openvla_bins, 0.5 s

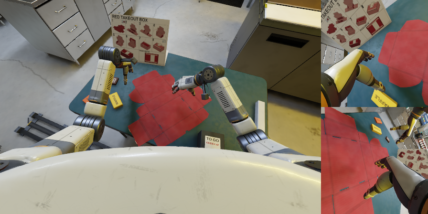R 136 -82 713, 9 33 94, -98 -16 14, 96, tips 15 -12 123, 21 106 124, 4 106 125, -13 107 122, -28 104 102. L -197 -187 751, -3 61 79, -15 78 -61, 96, tips 15 12 123, 21 -106 124, 4 -106 125, -13 -107 122, -28 -104 102. Base. Head 0 62. Camera 1457, 0 -47 -88

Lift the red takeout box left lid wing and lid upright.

121 141 122 103 116 135 255 128 128 128 128 128 128 128 128 128 128 128 128 128 128 128 128 128 128 128 128 128 255 128 128 128 128 128 128 128 128 128 128 128 128 128 128 128 128 128 128 128 128
